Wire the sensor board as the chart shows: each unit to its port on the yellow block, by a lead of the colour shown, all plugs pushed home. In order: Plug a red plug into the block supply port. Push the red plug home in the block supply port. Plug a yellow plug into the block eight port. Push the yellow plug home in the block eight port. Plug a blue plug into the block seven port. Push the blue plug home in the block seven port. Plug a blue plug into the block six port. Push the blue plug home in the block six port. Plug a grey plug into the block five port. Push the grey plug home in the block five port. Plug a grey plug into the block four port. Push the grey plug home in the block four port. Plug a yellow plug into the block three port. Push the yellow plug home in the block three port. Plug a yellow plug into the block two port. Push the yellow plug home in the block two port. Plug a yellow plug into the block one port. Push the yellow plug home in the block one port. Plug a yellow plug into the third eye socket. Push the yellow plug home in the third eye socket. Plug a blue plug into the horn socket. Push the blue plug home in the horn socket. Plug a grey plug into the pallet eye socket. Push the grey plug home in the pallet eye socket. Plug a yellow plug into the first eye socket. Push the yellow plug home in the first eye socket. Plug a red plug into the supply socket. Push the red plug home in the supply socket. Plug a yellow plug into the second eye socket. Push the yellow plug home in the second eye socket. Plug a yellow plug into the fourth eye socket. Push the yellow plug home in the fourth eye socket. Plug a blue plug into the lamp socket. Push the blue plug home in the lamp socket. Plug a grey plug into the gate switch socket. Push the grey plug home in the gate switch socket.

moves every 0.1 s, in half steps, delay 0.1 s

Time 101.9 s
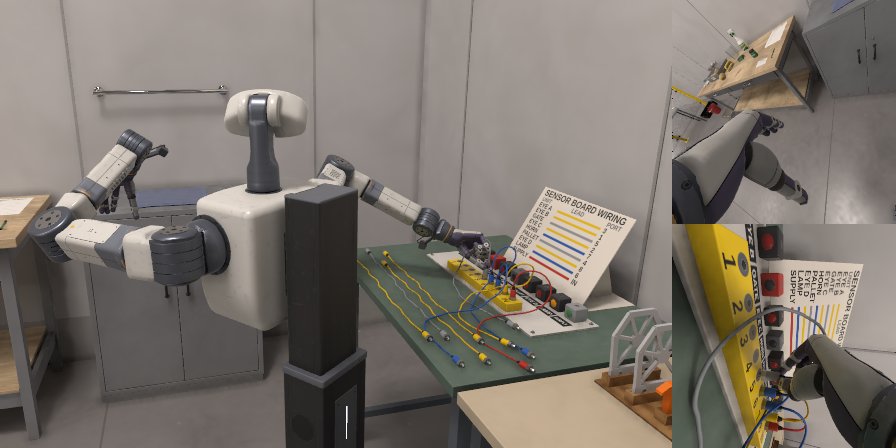C517 R612662666547563439584489554000t511541624i516559626m506544570r490541562l479539556e497595686 L349611637500600500580500440096t515512623i521394624m504394625r487393622l472396602e346600552

R500518494
R503518494
R506518497
R503518500
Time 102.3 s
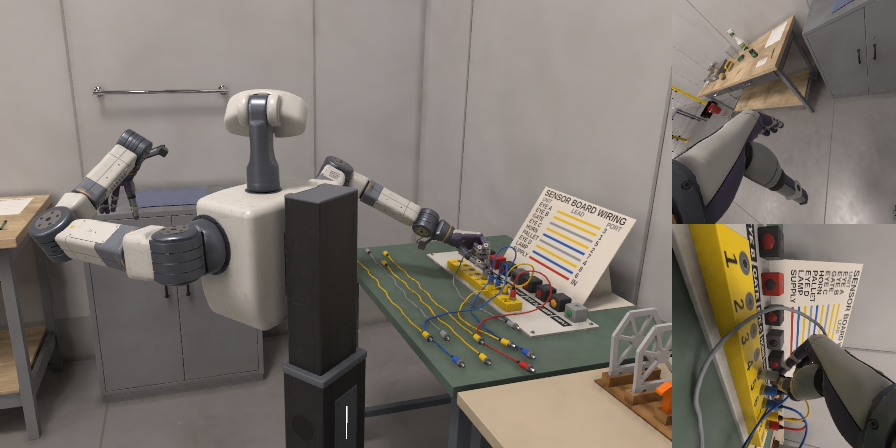C517 R612662665548563439584489554000t512541624i516559626m506544570r490541562l479539556e497596686 L349611637500600500580500440096t515512623i521394624m504394625r487393622l472396602e346600552

R500518500
hold
hold
hold
R500512500t504505498i502491497
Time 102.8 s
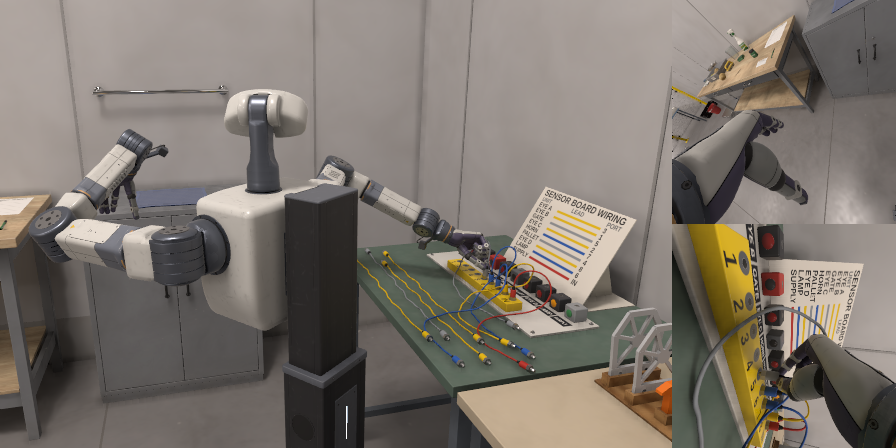C517 R612662665547563439584489554000t512541624i516558626m506544570r490541562l479539556e497595686 L349611637500600500580500440096t515512623i521394624m504394625r487393622l472396602e346600552

R501506499t504498500i501497499m500500501r500500501l500500501
R501502499t503491500i500504499m500499503r500500502l500500502
R501496499t502489501i499507500m500499504r500499503
R501492496t502489501i499508500m500500502r500500502l500500502
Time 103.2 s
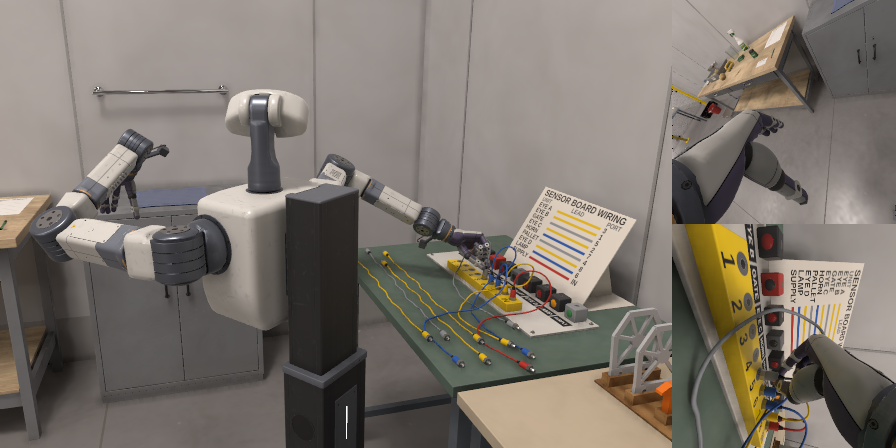C517 R612662665547564439584490554000t514536624i516559625m507543572r490541564l479539558e498594686 L350611637500600500580500440096t515512623i521394624m504394625r487393622l472396602e346600552

R501490496t501494501i499505500m500501502r500500502
R501492499t501498500i500501500
hold
Rt500501500
